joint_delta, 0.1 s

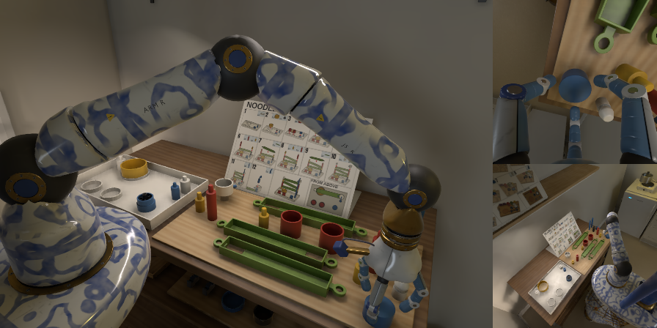R joints 42 61 -31 74 35 55 -70, 348 -491 51, 0 1 -100, 98 -18 0, 66, tips 0 -41 147, 35 21 146, -36 21 147. Torso joints 572. Base. Camera -151 -484 554, 78 45 -44, 50 -87 0

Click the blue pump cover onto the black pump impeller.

R503511506499503488498501t500501500i500500500m500500500 B500500500
